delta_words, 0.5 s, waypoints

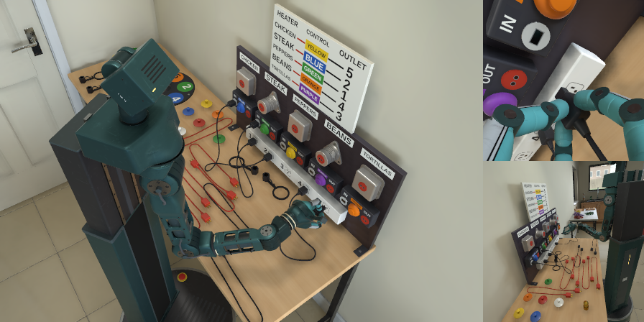R 281 1151 838, 67 50 55, -39 87 -32, 13, tips 0 -3 149, 18 10 151, -18 11 151. Base. Camera 1308, 1 73 68, 100 -1 0

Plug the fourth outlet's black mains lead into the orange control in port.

R right 48 up 35 near 8 tipaway 1 cw 4 tipright 1 close 13t500510494i469488480m532487480 B500500500
